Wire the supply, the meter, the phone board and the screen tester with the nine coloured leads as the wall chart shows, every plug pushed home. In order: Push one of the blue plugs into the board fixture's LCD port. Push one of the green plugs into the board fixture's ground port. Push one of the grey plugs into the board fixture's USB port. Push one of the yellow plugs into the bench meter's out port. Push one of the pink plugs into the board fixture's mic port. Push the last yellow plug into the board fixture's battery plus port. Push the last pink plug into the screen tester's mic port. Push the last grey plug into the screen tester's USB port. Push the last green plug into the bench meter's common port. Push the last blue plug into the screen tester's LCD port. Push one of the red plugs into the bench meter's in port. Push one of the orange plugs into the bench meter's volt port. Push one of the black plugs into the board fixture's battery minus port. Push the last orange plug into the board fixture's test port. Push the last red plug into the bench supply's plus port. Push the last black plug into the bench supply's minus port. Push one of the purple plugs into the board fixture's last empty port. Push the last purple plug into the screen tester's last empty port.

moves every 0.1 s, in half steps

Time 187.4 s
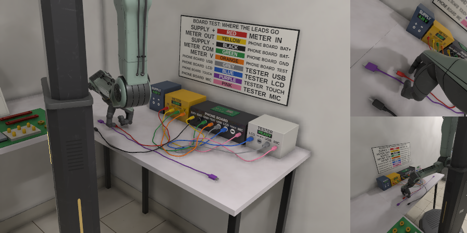C522 R440657609487599499576510564012t522534629i524578631m508552590r487548580e469581512

R497514503t500502500i500495500
R501508497t500502500i500495500
Rt500503500i501495500
R500502500t500503500i501495500
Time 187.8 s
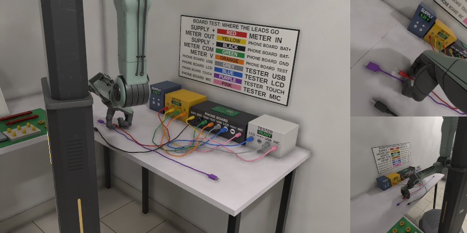C522 R440659609487599500576510564006t522537629i524572631m508552590r487548580e468581513

Rt500503500i501495500
R500502500t500503499i500495500
Rt500504499i500495500
R500502500t500504500i500495500
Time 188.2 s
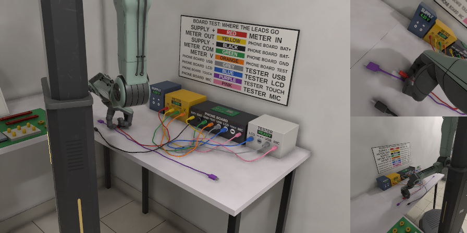C522 R440659609487599500576510564000t522540628i525565630m508552590r487548580e468581513

Rt500504501i501496500
Rt500504500i501496499
Rt500502499i500498499
Rt500504498i500496498m500500497r500501497
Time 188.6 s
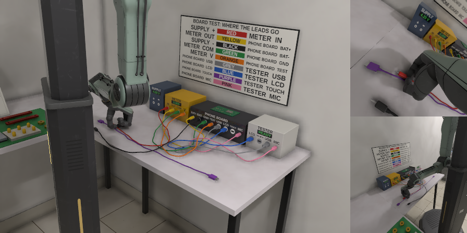C522 R440659609487599500576510564000t522543629i525562631m508552590r487548580e468581513

R500498500m500500496r500500496
R502490499498502501500m500500496
R502478499499508503500t501505498i501496498m500500496r500500497
R501466502501514502500t501506498i501495497m500500496r500501497
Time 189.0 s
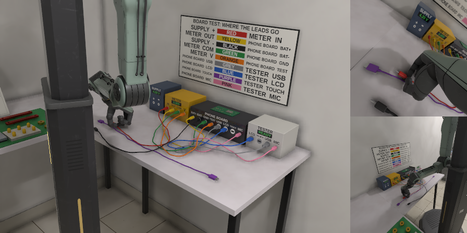C522 R440656609486599500578511562000t522543629i525561630m508553585r487548576e468581513

R503456507500522504500m500500496r500500497
R507450515501530506500t501507497i501494496m500500496r500501497
R513450525501538506500
R519454533501542506500t501508497i501493496m500501497r500501497
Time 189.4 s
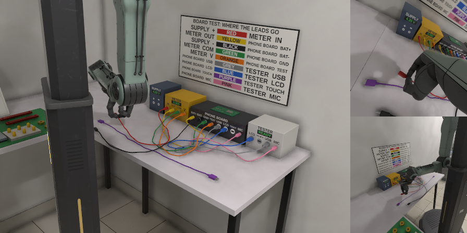C522 R442646612482598504589514544000t522544629i525562631m508553580r487550572e466581517

R522464540501546508500
R524474544501546508500t501508496m500501497r500501497
R525480546503546507500
R528484547503546507500
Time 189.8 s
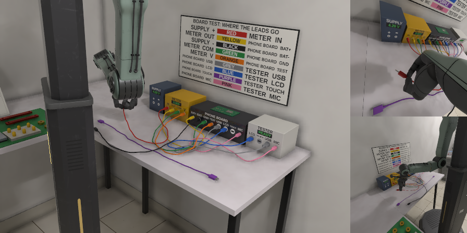C522 R446639622478597514597520511000t522544629i525562631m508554576r487551568e462580528

R527490545504546505500
R525494546504546505500
R525496546507544506500
R525498546507544506500
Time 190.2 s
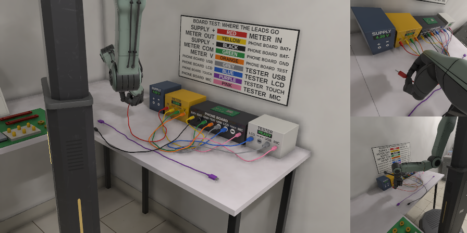C522 R452638633480595525594526477000t522544629i525562631m508554576r487551568e460577540

R524504544506546504500
R524508544508546503500
R524514544508546503500
R526520543508544503500
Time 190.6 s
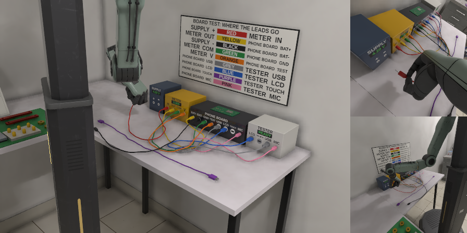C522 R458640643488593536579530447000t522544629i525562631m508554576r487551568e458572553

R522524540507538501500
R519526533507532501500
R513524525505526502500
R511522519504520500500
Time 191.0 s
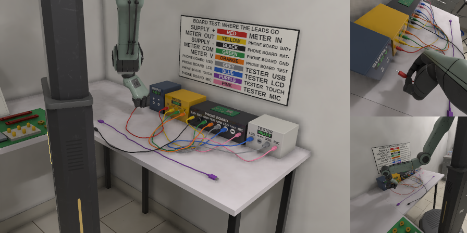C522 R463646651497591542563534430000t522544629i525562631m508554576r487551568e458567564

R508516514502514499500
R506510508502510499500
R502506505
R501502502500502500500
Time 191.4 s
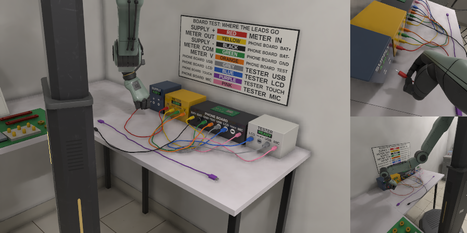C522 R464649654501590544557535426000t522544629i525562631m508554576r487551568e458564569

R500500500
hold
hold
R510500507489484516500
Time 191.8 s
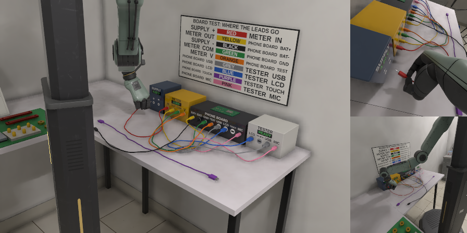C522 R464649654499591542558535426000t522544629i525562631m508554576r487551568e458563569

R518500512479468527500
R522498514477464528500
R519498513480470524500
R514498511487482515500
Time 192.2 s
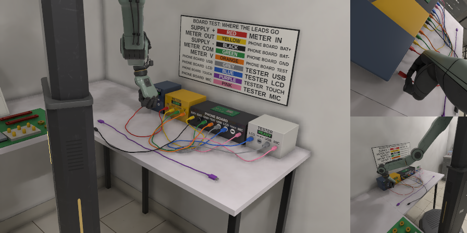C522 R467649656473593524567536435000t522544629i525562631m508554576r487551568e464559576

R509498509
R506498508
R508498507
R509498509
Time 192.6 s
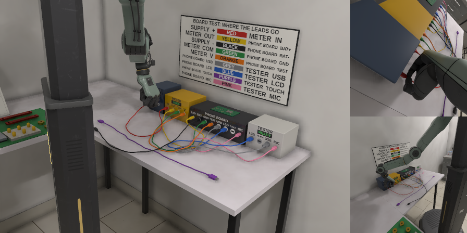C522 R469649658472593523568536436000t522544629i525562631m508554576r487551568e465555580

R509498511
R510496513
R511496515
R511496515
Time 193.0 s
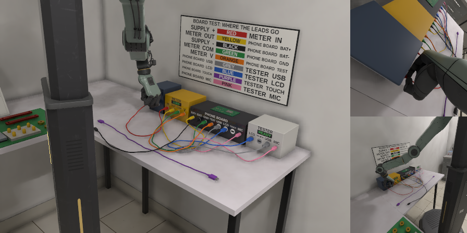C522 R470649660472593523568536436000t521544629i525562631m508554576r487551568e465553583

R514496516
R514496516
R513496518
hold
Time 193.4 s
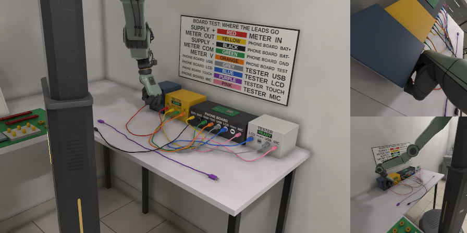C522 R471649661472593523568536436000t520544629i525562631m508554576r487551568e466550586

hold
hold
R504498505501500502500i502492495r500501499
R500500496t503503498i501498497m500500502r500500502
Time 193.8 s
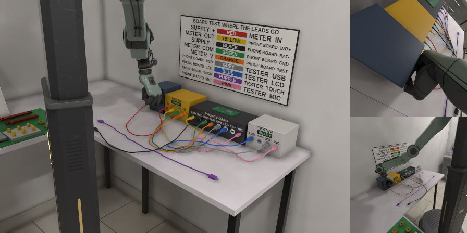C522 R471649660472593523567536436000t521544629i525562631m508554576r487551568e466551585

R498500495t502494501i499511499m500499504r500499506
R495498494t501488501i497518500m500499511r500496509
R491478489t500487501i497519501m500500509r500497508
R488458483499498498500t500490501m500500507r500499506
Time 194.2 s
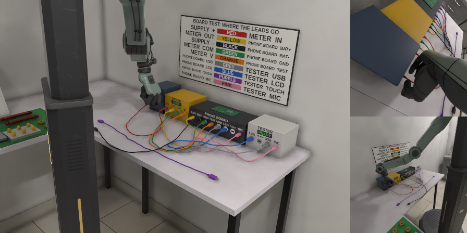C522 R470645659472593523568536436015t522532630i523581631m508553587r487548577e466555581

R480456474500496496500t500496499m500500504
R469466459499492494500t500499499i500501500
R461472447500490491500
R456474441501490488500
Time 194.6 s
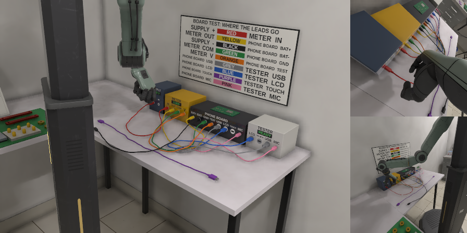C522 R463637649476595522573532440019t522530629i523583631m508553590r487548580e462564569

R443484422502484486500
R431496404505480482500
R424502394506478480500
R421502393506476480500
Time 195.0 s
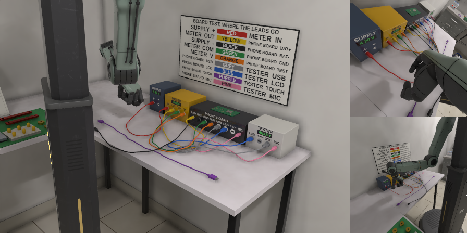C522 R448636628486596523586523454019t522530629i523583631m508553590r487548580e457574548

R425506396509476481500
R428510398510478483500
R431522404508478483500
R434534407509478485500
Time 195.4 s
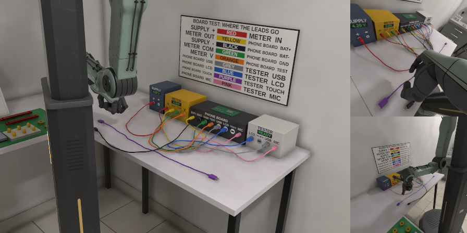C522 R433639607496596529595513471019t522530629i523583631m508553590r487548580e457579529

R441542417510480487500
R452546432507484490500
R465542450504488494500
R476534467503492497500
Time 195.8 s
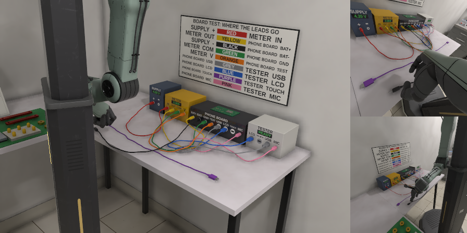C522 R424648594500594534598507482019t522530629i523583631m508553590r487548580e458580522

R485522481502494499500
R493512490
hold
R499500498500500500500
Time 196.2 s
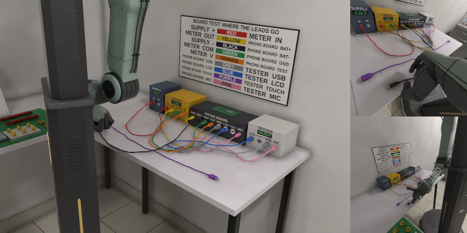C522 R422650592499594535598507484019t522530629i523583631m508553590r487548580e458580521

hold
R500500500
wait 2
R501500502
R500500504
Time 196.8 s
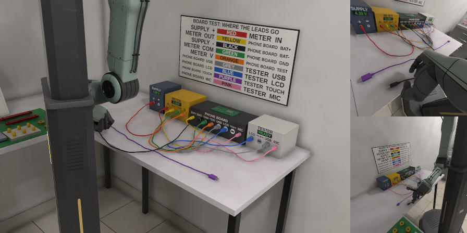C522 R422650592499594535598507484019t522530629i523583631m508553590r487548580e458580521

R501500506497502499500
hold
R502500504
hold
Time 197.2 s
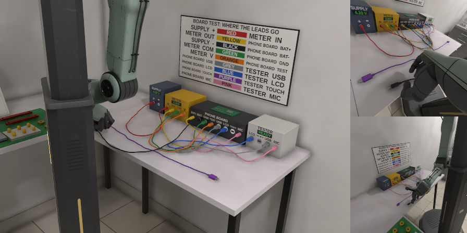C522 R423651593500594534598506483019t522530629i523583631m508553590r487548580e457580522

hold
R500500500
hold
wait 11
R498500501
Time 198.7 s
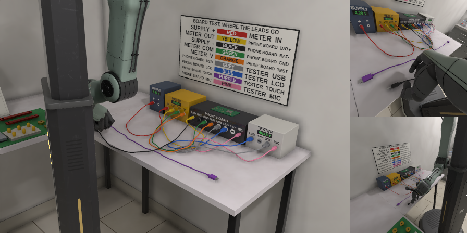C522 R423651593500594534598506483019t522530629i523583631m508553590r487548580e457580522

R498500501502502499500
hold
hold
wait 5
R502498499501500502500
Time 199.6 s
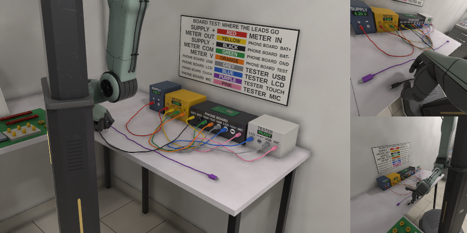C522 R422651593501594535598506482019t522530629i523583631m508553590r487548580e457580522

hold
R502500499498498501500
hold
hold
